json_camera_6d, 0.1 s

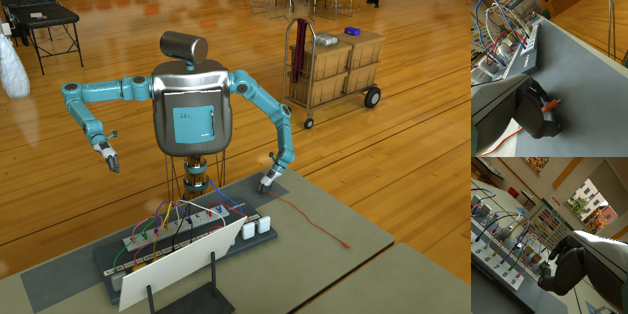R -489 67 1675, 21 95 23, 52 9 -85, 9, tips 18 30 106, 18 64 108, 6 44 74. L 144 176 2072, -11 76 64, 67 -42 61, 14, tips 17 -26 106, 17 -67 107, 7 -44 74. Base. Camera 1244, 0 -85 -53
{"right": {"position": [-0.489, 0.067, 1.675], "rotation": [0.828, -0.296, 0.477, 0.521, 0.089, -0.849], "gripper": 0.009, "thumb": [0.018, 0.030, 0.106], "index": [0.018, 0.064, 0.108], "middle": [0.006, 0.044, 0.074]}, "left": {"position": [0.144, 0.176, 2.072], "rotation": [-0.732, -0.502, 0.461, 0.672, -0.418, 0.611], "gripper": 0.014, "thumb": [0.017, -0.026, 0.106], "index": [0.017, -0.067, 0.107], "middle": [0.007, -0.044, 0.074]}, "base": [0.000, 0.000, 0.000]}

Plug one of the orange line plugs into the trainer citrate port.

{"right": {"position": [-0.488, 0.068, 1.675], "rotation": [0.828, -0.296, 0.477, 0.521, 0.089, -0.849], "gripper": 0.009, "thumb": [0.017, 0.030, 0.106], "index": [0.018, 0.064, 0.108], "middle": [0.006, 0.044, 0.074]}, "left": {"position": [0.144, 0.176, 2.073], "rotation": [-0.732, -0.502, 0.461, 0.672, -0.420, 0.610], "gripper": 0.010, "thumb": [0.018, -0.030, 0.106], "index": [0.018, -0.064, 0.107], "middle": [0.006, -0.044, 0.074]}, "base": [0.000, 0.000, 0.000]}
